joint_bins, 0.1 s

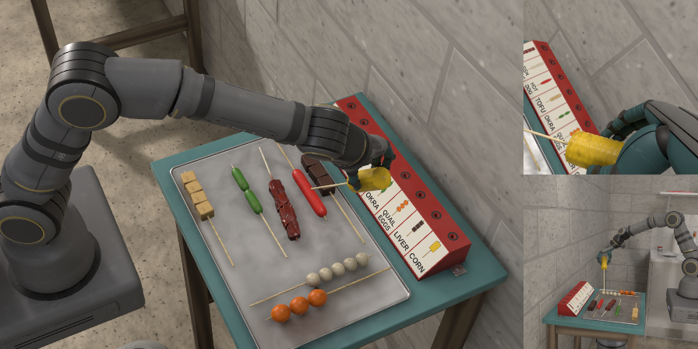R joints 27 21 4 93 34 36 -62, 558 -137 221, 6 -5 -100, 97 26 5, 30, tips 13 18 104, 20 61 105, 5 61 105. Torso joints 569. Base. Camera 96 -729 1099, 27 58 -77, 91 -42 0

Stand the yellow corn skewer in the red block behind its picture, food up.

118 138 121 111 111 120 130 50 128 128 128 128 128 128 128 128 128 128 128 128 128
